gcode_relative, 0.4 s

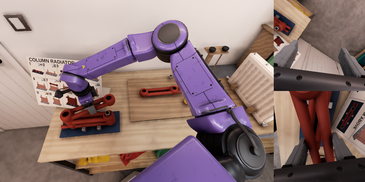R 503 -32 168, 0 -1 -100, 99 -11 0, 56. L 469 372 460, 0 0 -100, 0 100 0, 94. Base. Head -33 52. Camera 114 -41 694, 52 -34 -79, -54 -84 0

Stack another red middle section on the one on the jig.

T1 G91 G1 X-1.9 Y18.3 Z-1.5 A0.2 B-0.1 C-15.6 S44.1
